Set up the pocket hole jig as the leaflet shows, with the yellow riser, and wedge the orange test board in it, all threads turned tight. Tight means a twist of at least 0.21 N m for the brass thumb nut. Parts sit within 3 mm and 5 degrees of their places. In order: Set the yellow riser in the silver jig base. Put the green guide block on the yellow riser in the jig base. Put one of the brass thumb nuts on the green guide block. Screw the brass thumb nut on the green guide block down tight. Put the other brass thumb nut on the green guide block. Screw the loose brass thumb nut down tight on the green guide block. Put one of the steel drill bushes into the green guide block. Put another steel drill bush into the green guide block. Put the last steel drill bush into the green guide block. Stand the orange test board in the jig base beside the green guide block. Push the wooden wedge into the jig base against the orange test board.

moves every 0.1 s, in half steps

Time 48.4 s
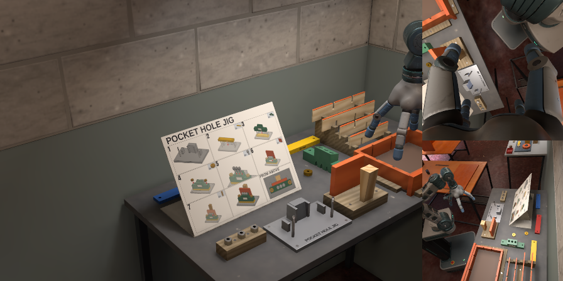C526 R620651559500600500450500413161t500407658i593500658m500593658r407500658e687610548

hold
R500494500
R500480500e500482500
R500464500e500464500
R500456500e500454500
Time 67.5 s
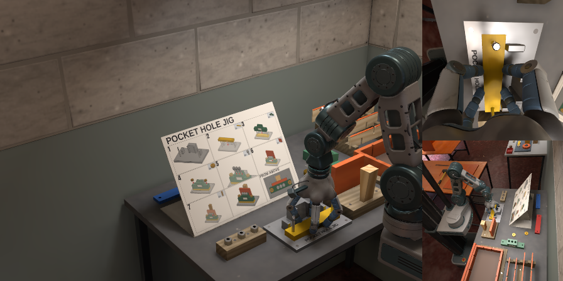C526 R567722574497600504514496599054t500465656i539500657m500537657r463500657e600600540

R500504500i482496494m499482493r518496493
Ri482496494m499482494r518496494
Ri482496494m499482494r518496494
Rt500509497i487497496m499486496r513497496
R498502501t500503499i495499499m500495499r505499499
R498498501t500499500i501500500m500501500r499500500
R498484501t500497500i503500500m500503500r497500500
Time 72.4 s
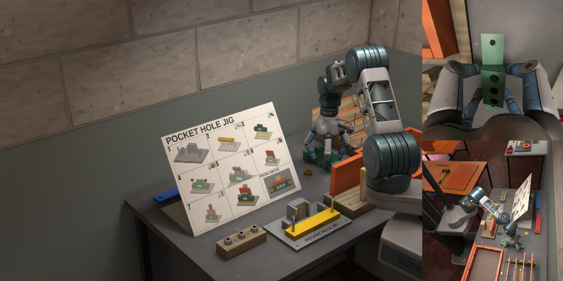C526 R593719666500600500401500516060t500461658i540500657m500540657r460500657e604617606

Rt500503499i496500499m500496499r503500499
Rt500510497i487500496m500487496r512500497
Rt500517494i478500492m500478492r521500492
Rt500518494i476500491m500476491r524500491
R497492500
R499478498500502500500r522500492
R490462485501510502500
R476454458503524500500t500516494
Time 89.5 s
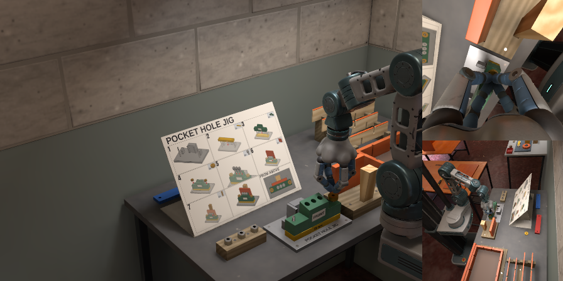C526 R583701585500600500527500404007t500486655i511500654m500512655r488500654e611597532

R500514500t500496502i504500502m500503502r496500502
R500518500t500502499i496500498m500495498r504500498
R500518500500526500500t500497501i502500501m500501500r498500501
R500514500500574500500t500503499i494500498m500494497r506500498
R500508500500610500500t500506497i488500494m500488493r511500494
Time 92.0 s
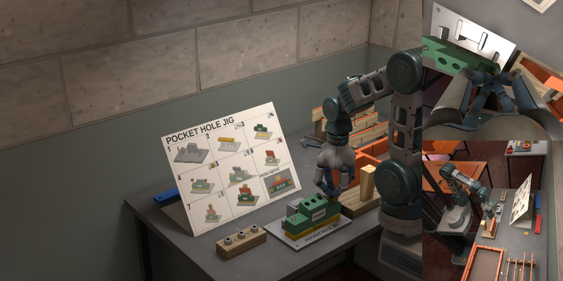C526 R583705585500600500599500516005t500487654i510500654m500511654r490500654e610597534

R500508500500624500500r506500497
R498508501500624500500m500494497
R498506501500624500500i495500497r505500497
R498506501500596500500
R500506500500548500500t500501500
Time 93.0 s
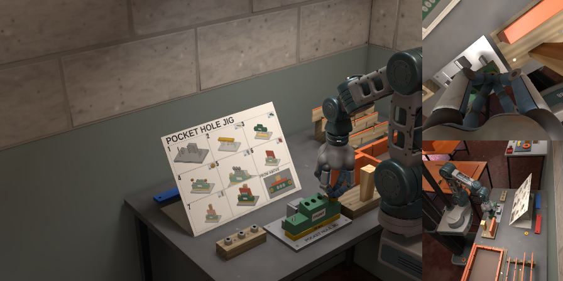C526 R583705585500600500577500436005t500487654i510500654m500511654r490500654e610597534

R501490502500390500500
R501492502500380500500i494500497
R498496501500378500500
R500500500500378500500
R500500500498378501500
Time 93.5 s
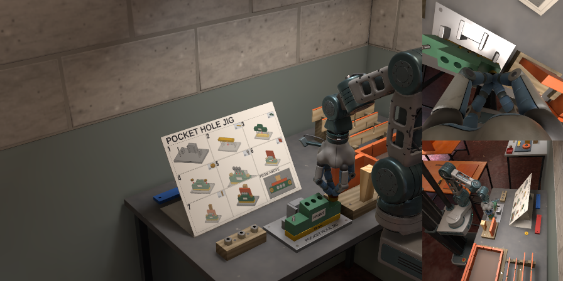C526 R583703585500600500592500540005t500487654i510500654m500511655r490500654e611597533

R500500500498378501500
R500500500500378500500t500499501i498500499m500497499r502500499e496500498
R500500500500378500500t500497502i502500501m500501501r498500501
R502500499500378500500
R500502503500378500500t500496502i505500502m500504502r495500502
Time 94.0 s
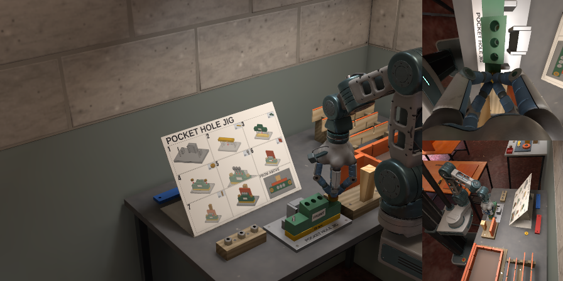C526 R582703585500600500505500600009t500485656i512500655m500513656r488500655e611597533

R501502502500378500500t500498502r496500502
R502500499500378500500t500499501i504500502
R500498500500376500500r498500501
R498500501500378500500
R500500500500378500500
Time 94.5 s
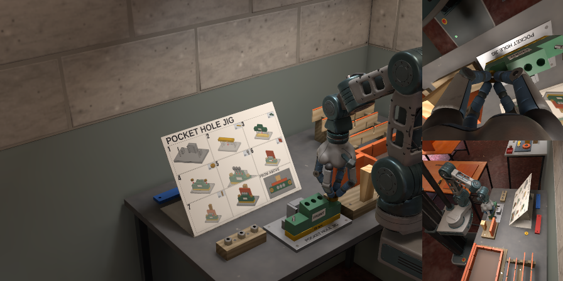C526 R582703585500600500412500548014t500483657i516500657m500516657r484500657e611597534

R500500500500378500500
R500500500500378500500e495502497
R500500500500378500500
R503500497500378500500
R500500503500378500500
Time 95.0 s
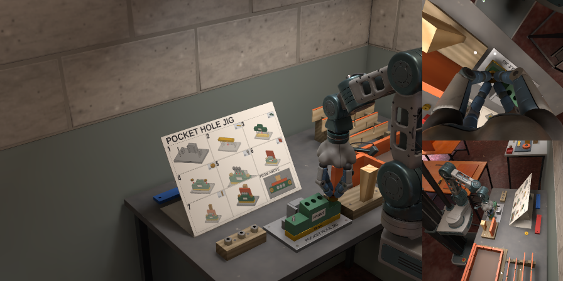C526 R583703585500600500419500442014t500483657i516500658m500516657r484500657e611597533

R500504503500378500500
R500510497500378500500
R502514499500432500500
R501514502500526500500
R501512502502596499500
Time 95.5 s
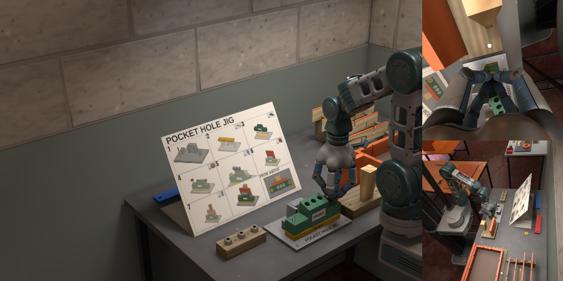C526 R583705585500600500460500408014t500484657i516500657m500516657r484500657e610597534

R501512502502622499500
R501512502500626500500m500501501r499500501
R501512502500626500500
R501512502499626498500
R501512502499626498500
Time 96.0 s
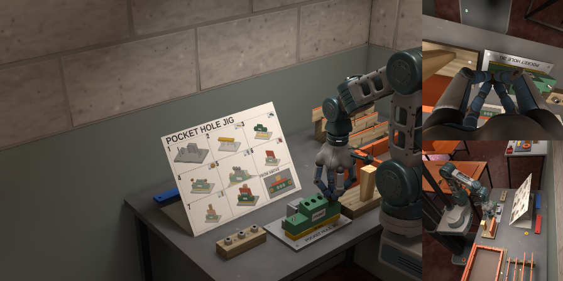C526 R582705585500600500400500506014t500483657i516500657m500516657r484500657e610597534

R501512502500626500500
R501512502500624500500
R501512502499624498500t500500501r498500502
R501512502499626498500
R501512502500626500500m500502502
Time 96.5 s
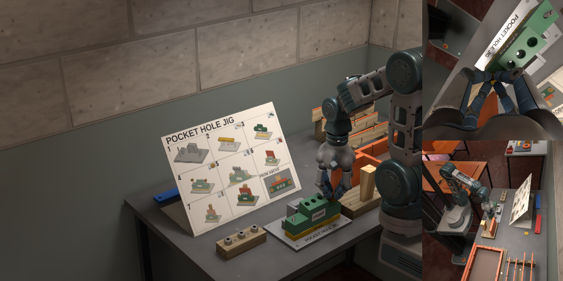C526 R582705585500600500462500592013t500484658i517500657m500516657r484500657e610597534

R501514502500626500500
R501514502500626500500
R501514502500606500500m500503501
R500514500500560500500r497500501
hold
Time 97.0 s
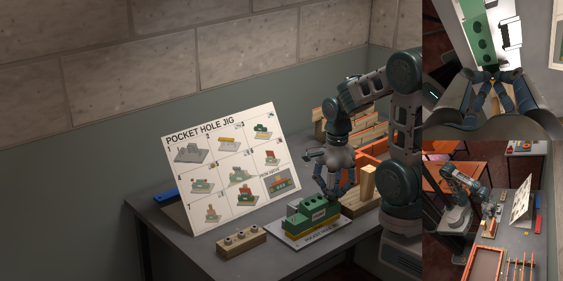C526 R582705585500600500541500591013t500484658i516500657m500516657r484500657e610597535

hold
R498500501500500500500
Rr497500502
Rr499500501
Rm500499500
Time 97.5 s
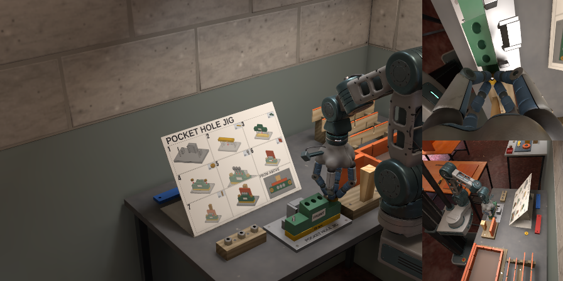C526 R582705585500600500541500591015t500484658i517500658m500518658r483500658e610597534

Rr500500499
Rt500500499
R502506499500514500500m500499499
R503512500500536500500r501500500
R504514499500568500500
R502514499500600500500
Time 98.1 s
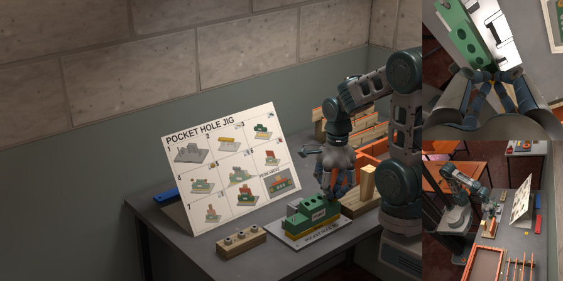C526 R582705585500600500562500578014t500483657i517500658m500517657r483500657e610597535

R502514499500618500500
R502514499500624500500
R502514499500624500500
R502514499499624498500t500500501i499500500
R502514499499624498500
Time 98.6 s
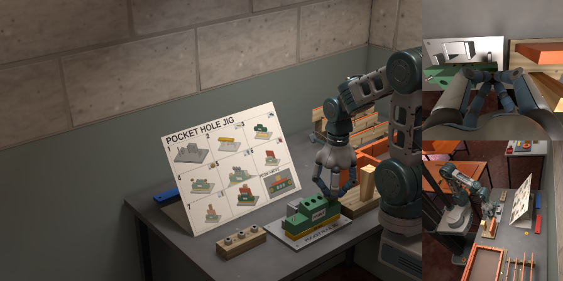C526 R583705585499600500595500470014t500484657i517500658m500517657r483500657e610597535

R500512500499624498500
R502512499500594497500m500499500r501500501
R500512500500546497500
hold
R500512500i499500499
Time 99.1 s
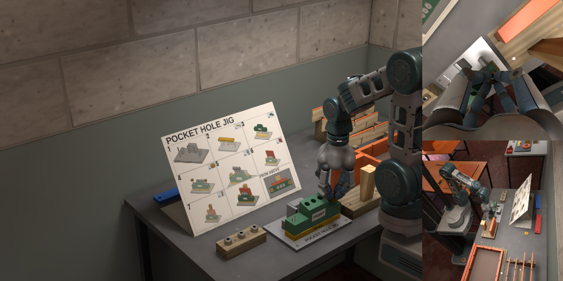C526 R583705585500600500567500426014t500484657i517500658m500517657r483500658e610597534

hold
R500506500500470500500
R500496500500422500500
R502494499500390500500
R502494499500378500500
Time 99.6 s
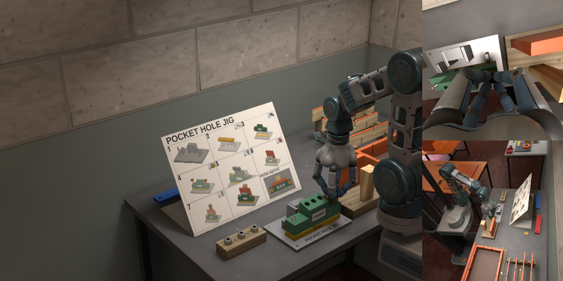C526 R583704585499600500597500475014t500483658i516500657m500516657r484500658e611597534

R500498500500378500500i501500501
R498500501500378500500r500500499
R498500501500378500500
R501500502500378500500
R501500502500378500500r499500500e496502495
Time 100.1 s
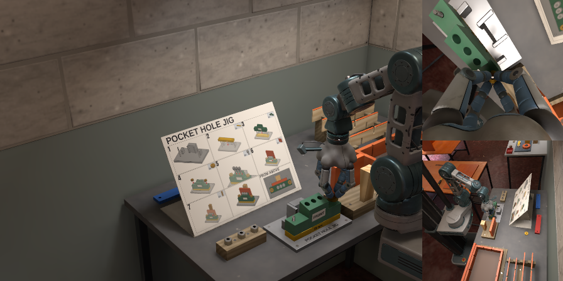C526 R583704585500600500565500576014t500483658i517500658m500516657r484500657e611597534

R500500500500378500500
R502500496500378500500
R501500502500378500500
R500502503500378500500
R500500500500378500500
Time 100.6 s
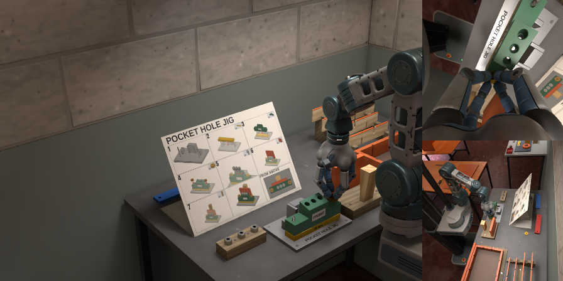C526 R583704585500600500459500591014t500483658i517500658m500516657r483500657e611597533

R500500500500378500500
R500500500500376500500
R500500500500376500500
R500500500500378500500
R500500500500378500500
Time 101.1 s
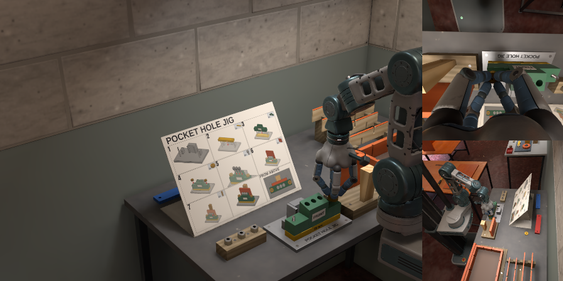C526 R583704585500600500400500503014t500483658i517500658m500516657r483500657e611597533

R500500500500378500500
R500500500500378500500
R501500502500378500500
R500506500500378500500
R500512500500380500500e490502503
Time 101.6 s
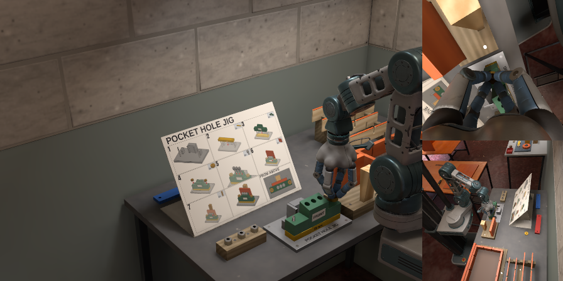C526 R583705585500600500454500411014t500483658i517500658m500516657r483500657e611597534

R500514500500440500500
R503514497502536499500m500501500
R500516500499600498500
R500516500500622500500
R500514500500626500500
